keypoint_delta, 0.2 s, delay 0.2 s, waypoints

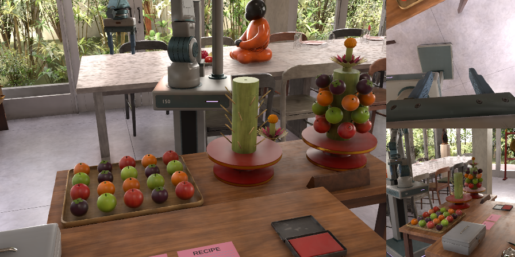R -275 233 1419, 0 100 0, -100 0 6, 71. Base. Camera 590, -1 37 93, 100 2 0

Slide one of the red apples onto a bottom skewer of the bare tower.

R540550430495500516505500484 B500500500
